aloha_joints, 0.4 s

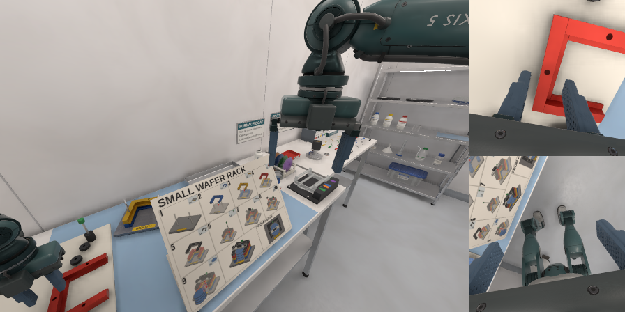R joints 133 20 -102 86 -50 97 -116, 413 -56 376, 0 0 -100, 0 -100 0, 110. L joints 89 118 -103 123 83 -78 55, 215 503 63, 0 0 -100, 76 -65 0, 38. Torso joints 411. Base. Camera 119 20 521, 88 19 -44, 21 -98 0
[1.553, 2.062, -1.795, 2.148, 1.443, -1.366, 0.955, 0.34, 2.325, 0.348, -1.786, 1.507, -0.874, 1.684, -2.020, 1.00, 0.411, 0.000, 0.000, 0.000]

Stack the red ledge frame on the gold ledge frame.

[1.523, 2.028, -1.880, 2.116, 1.398, -1.260, 0.968, 0.34, 2.325, 0.349, -1.786, 1.508, -0.874, 1.684, -2.020, 1.00, 0.411, 0.000, 0.000, 0.000]
